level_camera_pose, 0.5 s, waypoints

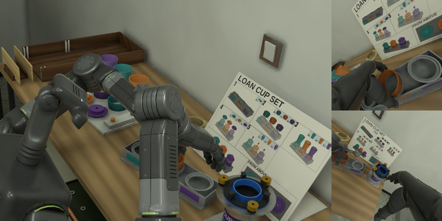R 105 637 824, 0 100 0, 87 0 50, 96, tips 15 -12 123, 21 106 124, 4 106 125, -13 107 122, -28 104 102. L 86 852 1142, 0 100 0, -58 0 -81, 91, tips 15 6 124, 24 -100 125, 6 -99 125, -10 -41 65, -22 -40 58. Base. Camera 1759, 4 51 86, 100 -8 0
R526659456500600500587500550096t500500500i500500500m500500500r500500500l500500500 L521713536500600500442500419091t500500500i500500500m500500500r500500500l500500500 B500500500

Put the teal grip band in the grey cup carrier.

L517703541500600500442500419091i500501500r500500501l500500501
